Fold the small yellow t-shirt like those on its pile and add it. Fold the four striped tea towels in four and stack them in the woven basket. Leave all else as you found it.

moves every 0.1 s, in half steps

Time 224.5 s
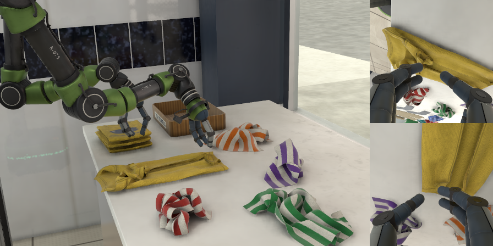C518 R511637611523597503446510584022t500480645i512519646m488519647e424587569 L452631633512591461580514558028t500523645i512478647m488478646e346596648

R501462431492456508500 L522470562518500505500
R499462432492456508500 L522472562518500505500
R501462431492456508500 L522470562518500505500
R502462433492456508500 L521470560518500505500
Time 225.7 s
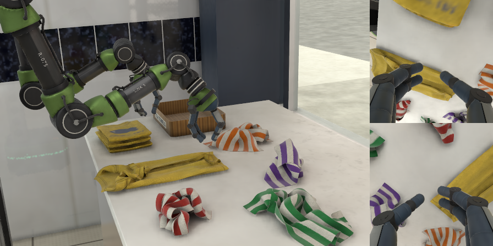C518 R512623586509600503408507539022t500480645i512519646m488519647e417593554 L461621657505598483580506560028t500523645i512478647m488478646e364597647

hold
hold
R503510518503486503500t500496500i500504500m500504500 L535510492504506499500t500501500i500499500m500499500
R508522537504472505500 L573520486506514498500
R515530554504462507500 L605530481508518500500
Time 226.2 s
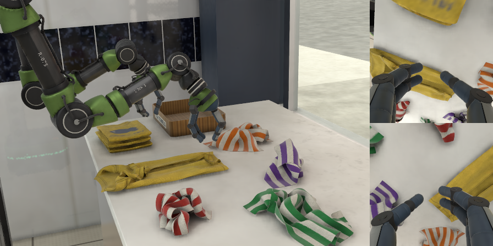C518 R512624588507600504406505534027t500477645i512521646m488522647e417593554 L465622656505599484581505558029t500524645i512477647m488477647e367597648

R517534562507456509500 L617534479508522500500
R520534563507456509500 L619534479508522500500
R517536562507454509500 L618534477508522498500
R515538560506456507500 L613540474505520496500
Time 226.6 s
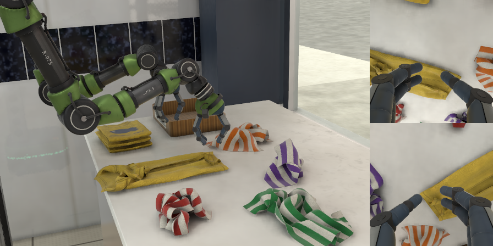C518 R515630598501600507401500511030t500476645i512523646m488523647e422591557 L483628653503599488587503549030t500524645i512477647m488477647e383594648

R514544558505458505500 L606548470505520496500
R514554556504460501500 L598560464503518497500
R513562554504464499500 L592570459503518497500
R511566553503466497500 L587578457501516496500
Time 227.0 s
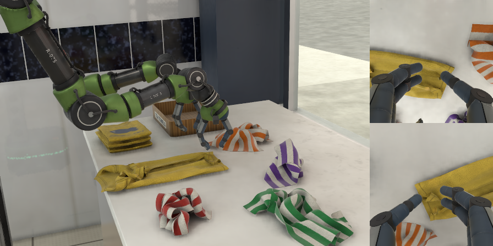C518 R518638607497600509401498489030t500476645i512523646m488523647e426589559 L500636648502600490592502539030t500524645i512477647m488477647e396590647

R510564549503468497500 L579578457501514496500
R506548536503476497500 L555558468499510496500
L530532481
hold
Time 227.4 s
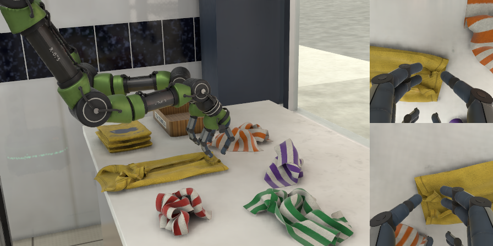C518 R520647613496599510403499475030t500476645i512523646m488523647e428588561 L510646643502599490594501533030t500524645i512477647m488477647e405585645

hold
hold
hold
R502514501498500499500 L502516499502500499500
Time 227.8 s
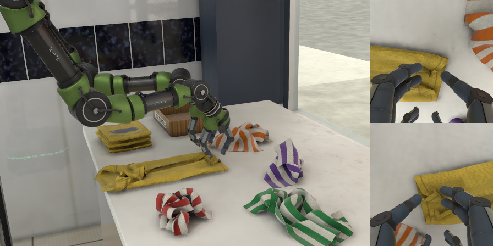C518 R519647613497599510403499474030t500476645i512523646m488523647e428588561 L510647643503599490594500533030t500524645i512477647m488477647e405585645

R506530500495500497500 L506532500504500501500
R509544502 L510546499506500500500
R509546502495500497500 L510546499506500500500
R507534502 L506534498504500501500
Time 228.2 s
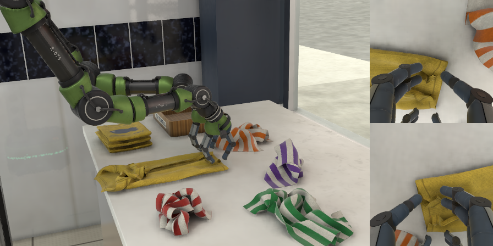C518 R521653613497600508403500474030t500476645i512523646m488523647e430587562 L512653643503600493594500533030t500524645i512477647m488477647e408584645

R502518501
R498506501498500499500
hold
L498500501
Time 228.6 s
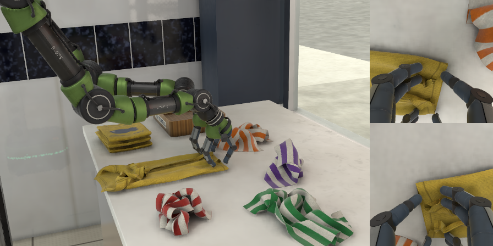C518 R521655614498600507403500474030t500476645i512523646m488523647e431586563 L512655642502600494594500533030t500524645i512477647m488477647e409583644

hold
hold
hold
hold
R498504499 L498502499
